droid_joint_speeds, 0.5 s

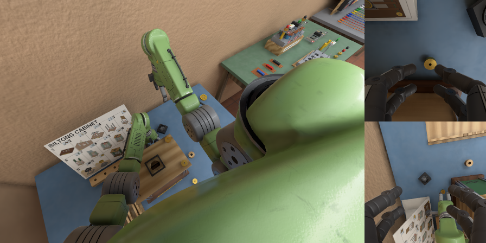R joints 3 -8 86 39 108 162 -70, 518 -219 1118, -1 0 -100, -100 9 1, 72, tips 18 -44 147, 18 44 146, -18 43 147, -18 -44 146. L joints -33 10 31 39 150 108 -92, 426 -49 822, -17 2 -99, 0 -100 -2, 28, tips 18 22 146, 18 -22 147, -18 -22 147, -18 22 146. Torso joints 841. Base. Camera 88 -38 1669, 39 -26 -88, -56 -83 0

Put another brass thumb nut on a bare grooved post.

[0.00, 0.00, 0.00, 0.00, 0.00, 0.00, 0.00, 0.43, 0.000, 0.000, 0.000, 0.000, 0.000, 0.000, 0.000, 0.000, 0.000, 0.000, 0.000, 0.000, -0.01, 0.07, -0.08, -0.05, 0.06, -0.09, 0.05, 0.78, 0.000, 0.000, 0.000, 0.000, 0.000, 0.000, 0.000, 0.000, 0.000, 0.000, 0.000, 0.000, 0.000, 0.000, 0.000, 0.000]
